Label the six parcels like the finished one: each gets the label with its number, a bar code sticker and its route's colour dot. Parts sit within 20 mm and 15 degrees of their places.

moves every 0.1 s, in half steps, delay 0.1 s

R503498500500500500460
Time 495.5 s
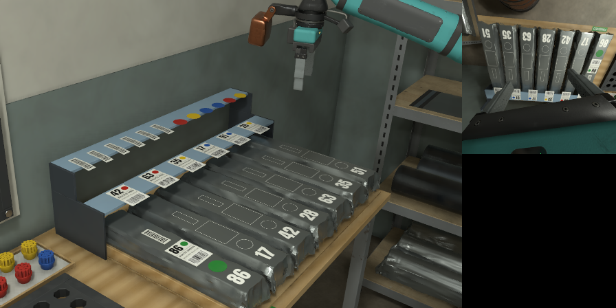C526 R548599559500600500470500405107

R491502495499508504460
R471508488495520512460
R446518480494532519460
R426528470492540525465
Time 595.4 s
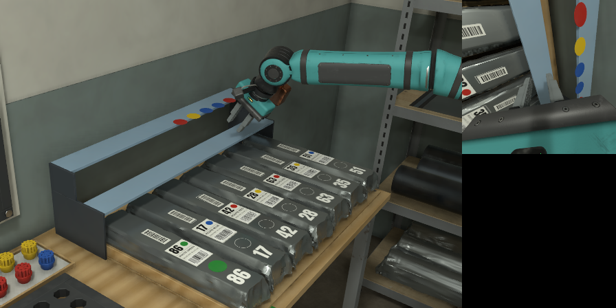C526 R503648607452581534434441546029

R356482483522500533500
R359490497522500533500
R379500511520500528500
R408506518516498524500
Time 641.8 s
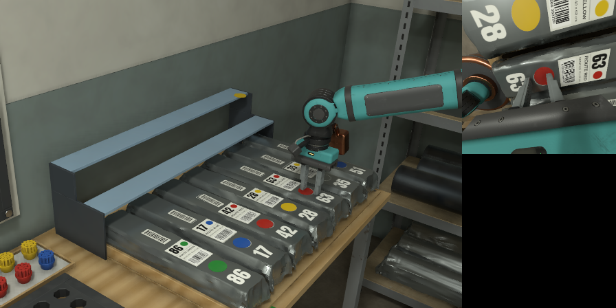C526 R563678570500600500418500557030

R504508498
hold
hold
R498480514505500507500
R492456533510500516500
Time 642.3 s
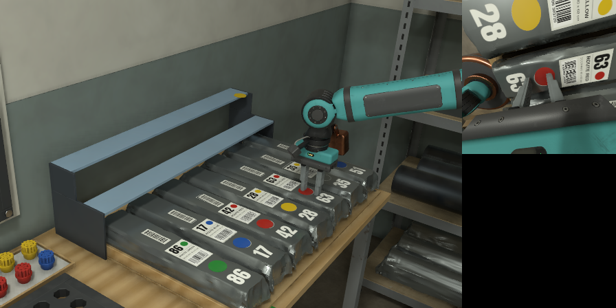C526 R562678570501600500418501557030

R485430566514500523500
R477418594519500527500
R470418617519500527500
R462426629520500528500
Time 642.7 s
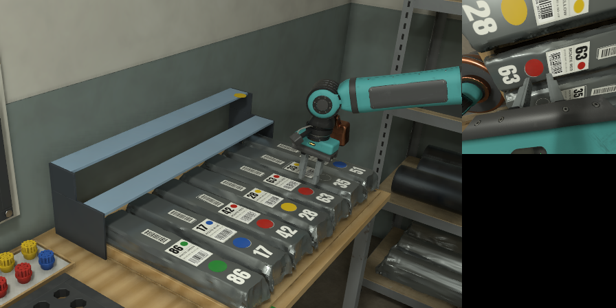C526 R559668581489599507419487557030

R460432635520500528500
R458438639520500528500
R457442640520500528500
R453446642520500528500
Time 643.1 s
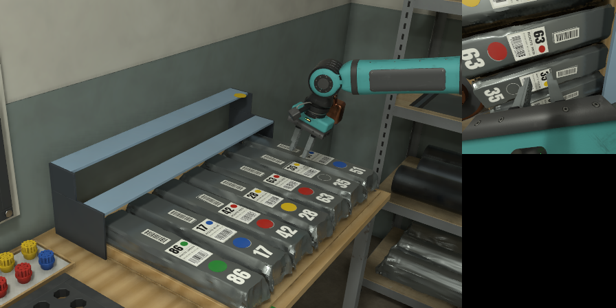C526 R554659599476596515421472555030

R450452642520502528500
R447454643520502528500
R445458643520502528500
R442462643522500527500
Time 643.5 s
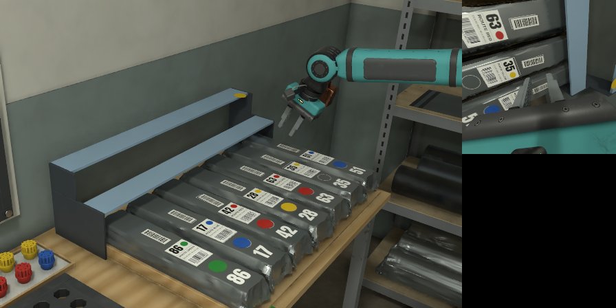C526 R546652621463590525427456551030

R439466643522500527500
R436470640520500528500
R432476639522500530500
R426482637522502530500
